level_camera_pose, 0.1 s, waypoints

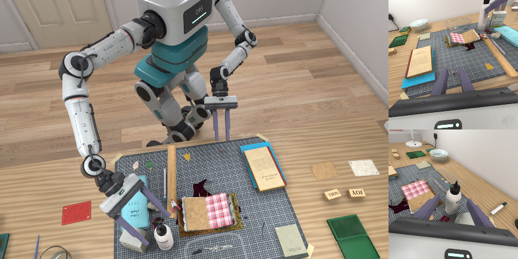R -118 801 236, 66 57 -48, -59 0 -81, 88. L 111 856 602, 4 57 -82, -100 0 -5, 32. Camera 1672, 0 80 60, 100 0 0
R471700309566557452441500419088 L528714401504557418400500495032

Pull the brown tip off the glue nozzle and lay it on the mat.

R464693313566557452441500419088 L528705405504557418400500495032
